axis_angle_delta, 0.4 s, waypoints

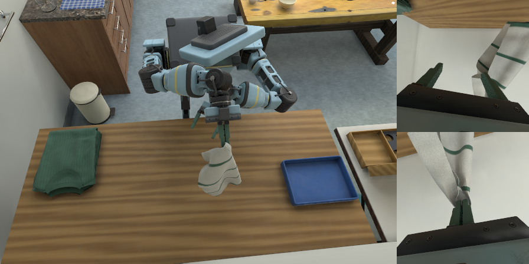R 693 -5 498, 86 1 -51, -1 100 1, 3. L 532 -53 311, 79 -55 -26, 57 82 0, 91. Base. Camera 1017 -134 1172, -49 6 -87, 11 99 1

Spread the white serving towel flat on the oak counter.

right position: 0.0 0.0 0.0; gripper: 0.5
left position: 0.0 0.0 0.0; rotation: 0.35 -0.07 -0.94 0.1
base: 0.0 0.0 0.0
